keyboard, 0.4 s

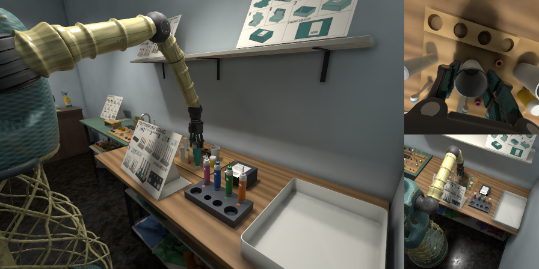R -46 456 1133, 0 100 0, 69 0 -72, 54. Base. Camera 1335, -1 32 95, 100 2 0

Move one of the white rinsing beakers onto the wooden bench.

> d4 r8 x10
